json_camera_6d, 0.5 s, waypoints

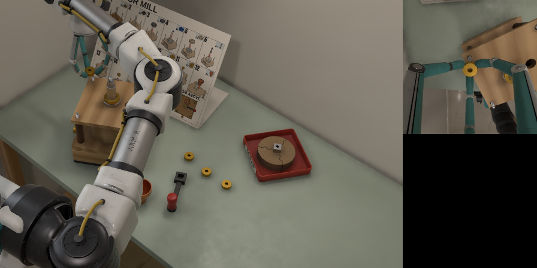R -305 -174 1569, -7 67 74, 44 68 -58, 22, tips 0 -17 198, 16 8 199, -15 9 199. Camera 1272, 7 -67 -74
{"arm": {"position": [-0.305, -0.174, 1.569], "rotation": [0.897, -0.282, 0.342, 0.438, 0.683, -0.585], "gripper": 0.022, "thumb": [0.000, -0.017, 0.198], "index": [0.016, 0.008, 0.199], "middle": [-0.015, 0.009, 0.199]}}

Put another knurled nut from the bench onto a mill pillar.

{"arm": {"position": [-0.301, -0.173, 1.582], "rotation": [0.804, -0.396, 0.443, 0.590, 0.622, -0.515], "gripper": 0.008, "thumb": [0.000, -0.006, 0.195], "index": [-0.001, -0.002, 0.193], "middle": [0.001, -0.001, 0.193]}}
